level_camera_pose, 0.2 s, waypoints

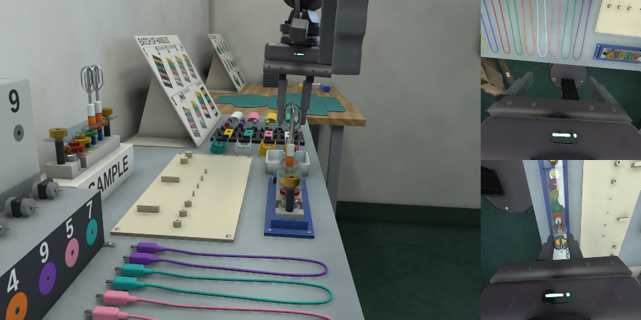R 92 140 727, -5 100 1, -99 -5 9, 26. L 86 18 392, 0 100 0, 9 0 100, 110. Base. Camera 1082, 1 29 96, 100 -2 0
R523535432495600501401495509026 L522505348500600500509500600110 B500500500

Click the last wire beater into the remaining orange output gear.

R523538432495600500400495509000 L521505348500600500509500600110
